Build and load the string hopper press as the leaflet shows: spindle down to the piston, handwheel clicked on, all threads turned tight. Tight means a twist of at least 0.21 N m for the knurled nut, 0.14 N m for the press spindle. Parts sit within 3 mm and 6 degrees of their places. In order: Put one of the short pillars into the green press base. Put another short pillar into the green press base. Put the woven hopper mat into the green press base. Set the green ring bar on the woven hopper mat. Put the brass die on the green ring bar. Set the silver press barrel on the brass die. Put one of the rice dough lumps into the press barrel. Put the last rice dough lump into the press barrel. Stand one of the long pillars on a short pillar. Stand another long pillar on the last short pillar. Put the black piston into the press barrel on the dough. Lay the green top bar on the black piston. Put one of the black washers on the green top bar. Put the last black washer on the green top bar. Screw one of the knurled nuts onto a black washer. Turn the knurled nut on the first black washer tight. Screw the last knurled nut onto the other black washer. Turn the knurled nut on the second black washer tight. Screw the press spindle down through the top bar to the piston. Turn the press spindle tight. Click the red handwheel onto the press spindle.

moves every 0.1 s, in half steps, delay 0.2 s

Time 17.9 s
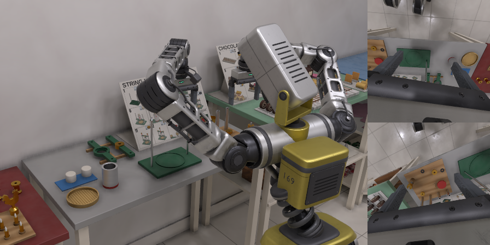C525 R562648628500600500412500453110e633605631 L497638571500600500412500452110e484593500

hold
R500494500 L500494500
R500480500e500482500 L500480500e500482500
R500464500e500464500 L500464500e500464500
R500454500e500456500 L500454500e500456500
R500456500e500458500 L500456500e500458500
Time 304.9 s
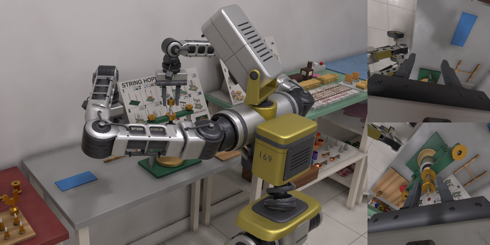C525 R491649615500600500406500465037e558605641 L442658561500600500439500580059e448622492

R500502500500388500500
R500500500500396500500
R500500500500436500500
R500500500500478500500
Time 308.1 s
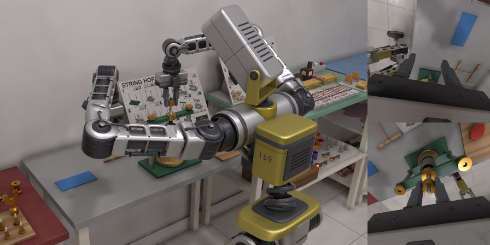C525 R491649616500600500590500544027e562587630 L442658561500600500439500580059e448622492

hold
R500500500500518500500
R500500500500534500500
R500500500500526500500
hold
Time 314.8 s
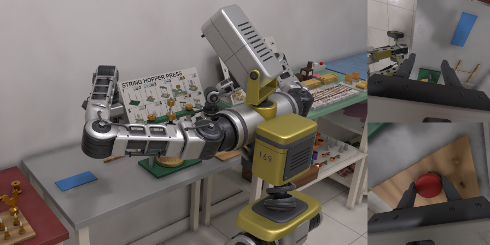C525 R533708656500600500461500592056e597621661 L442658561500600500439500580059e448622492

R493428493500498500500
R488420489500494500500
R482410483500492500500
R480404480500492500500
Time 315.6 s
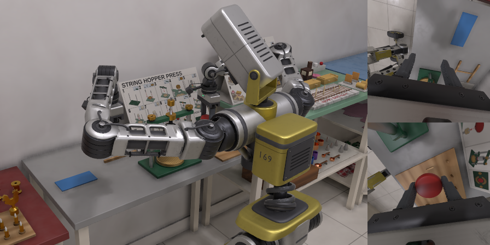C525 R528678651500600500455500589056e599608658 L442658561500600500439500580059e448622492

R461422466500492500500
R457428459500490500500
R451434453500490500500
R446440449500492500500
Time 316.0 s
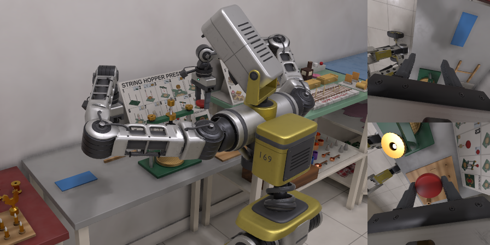C525 R522659645500600500450500587056e593599653 L442658561500600500439500580059e448622492

R440446444500492500500
R436452439500492500500e434472457
R436454439500492500500e435474451
R439456442501492502500
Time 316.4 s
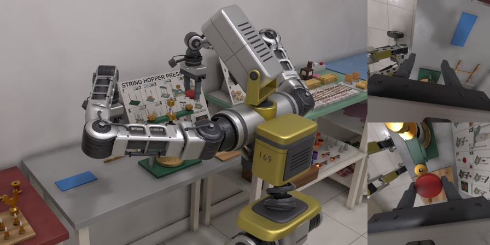C525 R510646633501600500444500583056e580594647 L442658561500600500439500580059e448622492

R451466453501494502500
R466476465500496500500
R481486481
hold
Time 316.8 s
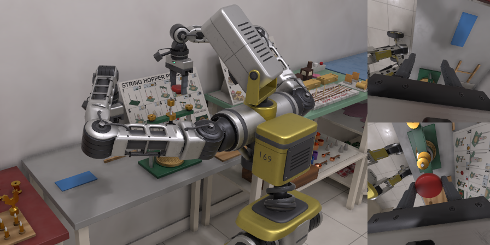C525 R497637621501600500440500580056e567589637 L442658561500600500439500580059e448622492

hold
hold
R488502489
R477504479
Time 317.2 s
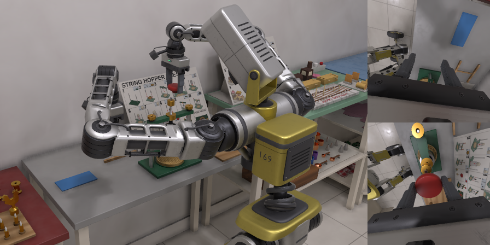C525 R495635619501600500439500579056e564589635 L442658561500600500439500580059e448622492

R478512481
R489516490
hold
R500504500
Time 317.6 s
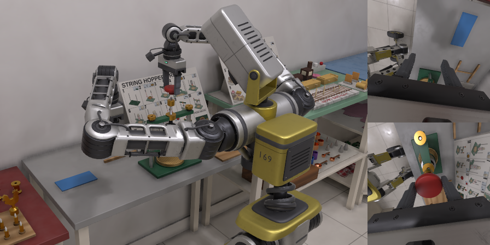C525 R491636616501600500439500579056e561590632 L442658561500600500439500580059e448622492

hold
hold
R500500500
R500504500
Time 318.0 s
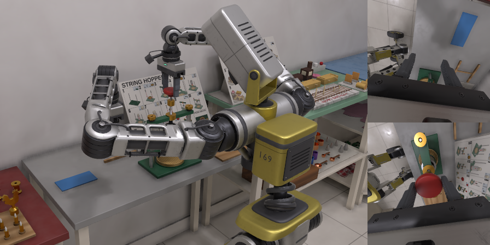C525 R491638615501600500439500579056e560590632 L442658561500600500439500580059e448622492

R502508499
R502510499
R500510500
R500510500
R500510500
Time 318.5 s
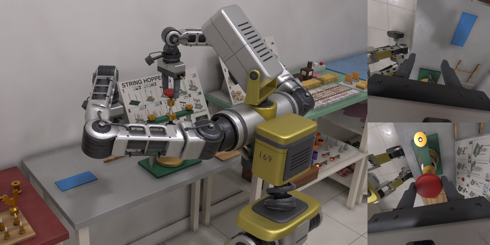C525 R491640615501600500439500579056e560591633 L442658561500600500439500580059e448622492

R500510500
R500510500
R500510500
R500514500
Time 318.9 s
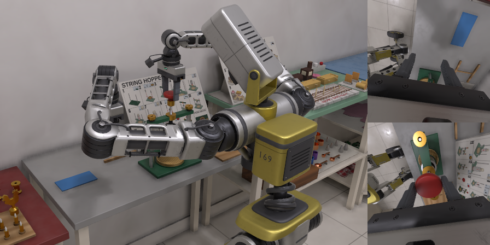C525 R491641615501600500439500579056e560592633 L442658561500600500439500580059e448622492

R500518500
R500522500
hold
hold
R500522500
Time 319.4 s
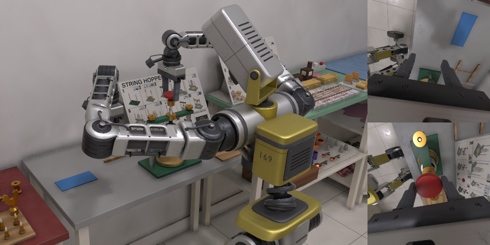C525 R491642615500600500439499579056e561592634 L443658561500600500439500580059e448622492

hold
R500520500
R500508500
R500498500
R500494500
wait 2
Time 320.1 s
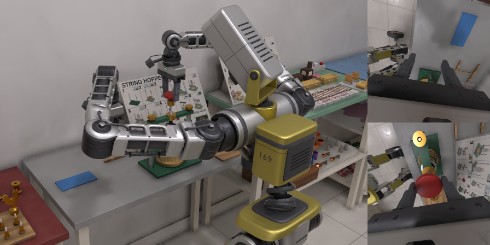C525 R491642615500600500439500579056e561592634 L442658561500600500439500580059e448622492

R500500500500500500500
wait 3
R500500500500500500520
hold
hold
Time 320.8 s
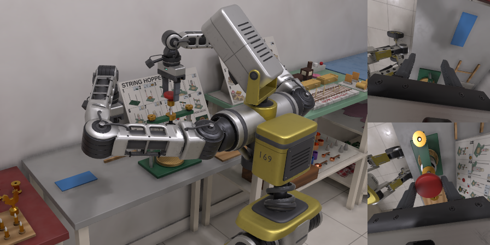C525 R491642615500600500439500579056e561592634 L442658561500600500439500580059e448622492

hold
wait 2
R500472500
R504446502
R524448511
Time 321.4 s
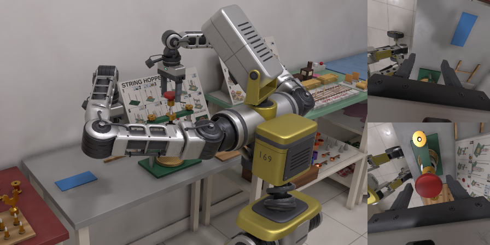C525 R491642615500600500439500579076e561592634 L442658561500600500439500580059e448622492

R549464521
R572478534
R585486540
R588492541
